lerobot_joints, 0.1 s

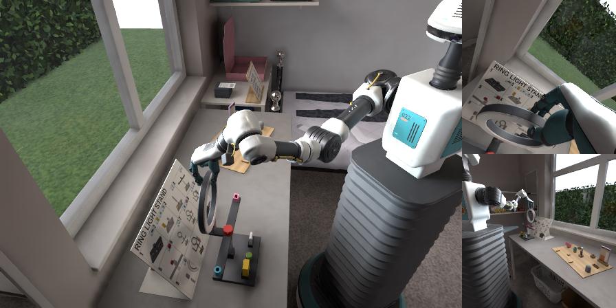R joints 71 -15 49 -35 -91 41, 692 -154 406, 4 -4 -100, 79 -61 6, 22, tips 15 27 127, 25 64 128, 7 66 129, -10 42 56, -22 41 51. Torso joints 451. Base. Camera 866 454 1002, -31 -72 -63, -90 42 -4
{"j1.pos": 70.6, "j2.pos": -15.2, "j3.pos": 48.6, "j4.pos": -35.4, "j5.pos": -90.8, "j6.pos": 41.0, "grip.pos": 23, "thumb_x.pos": 15.3, "thumb_y.pos": 27.4, "thumb_z.pos": 126.6, "index_x.pos": 25.2, "index_y.pos": 64.0, "index_z.pos": 128.2, "middle_x.pos": 6.6, "middle_y.pos": 65.5, "middle_z.pos": 128.9, "ring_x.pos": -9.8, "ring_y.pos": 41.5, "ring_z.pos": 56.3, "little_x.pos": -22.2, "little_y.pos": 40.5, "little_z.pos": 51.2, "t1.pos": 450.8, "forward.pos": 0.0, "left.pos": 0.0, "turn_left.pos": 0.0}

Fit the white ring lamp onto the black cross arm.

{"j1.pos": 71.7, "j2.pos": -15.0, "j3.pos": 48.2, "j4.pos": -35.1, "j5.pos": -91.3, "j6.pos": 40.7, "grip.pos": 45, "thumb_x.pos": 15.3, "thumb_y.pos": 19.4, "thumb_z.pos": 124.6, "index_x.pos": 23.2, "index_y.pos": 81.0, "index_z.pos": 125.2, "middle_x.pos": 5.6, "middle_y.pos": 76.5, "middle_z.pos": 124.9, "ring_x.pos": -9.8, "ring_y.pos": 40.5, "ring_z.pos": 60.3, "little_x.pos": -21.2, "little_y.pos": 39.5, "little_z.pos": 54.2, "t1.pos": 450.8, "forward.pos": 0.0, "left.pos": 0.0, "turn_left.pos": 0.0}
